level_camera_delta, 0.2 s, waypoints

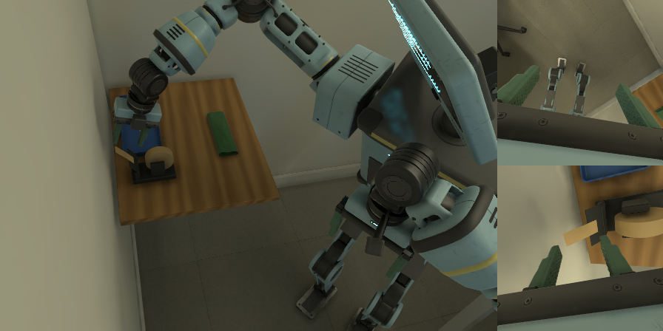R -246 809 786, -32 94 -9, 90 34 27, 56. L 264 628 378, 0 100 0, -76 0 64, 110. Base. Camera 963, 7 74 66, 100 -10 0

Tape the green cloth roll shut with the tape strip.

R496498495499500501500 L500500500 B500500500
